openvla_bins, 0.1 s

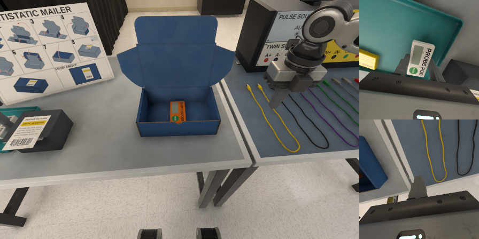R 274 -47 447, 0 65 76, 100 -1 1, 0. L -586 23 504, 0 65 76, 99 -11 10, 47. Base. Head -1 50. Camera 432, 0 -65 -76

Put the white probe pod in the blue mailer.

128 128 128 128 128 128 0 128 125 124 128 128 128 86 128 128 128 128 128
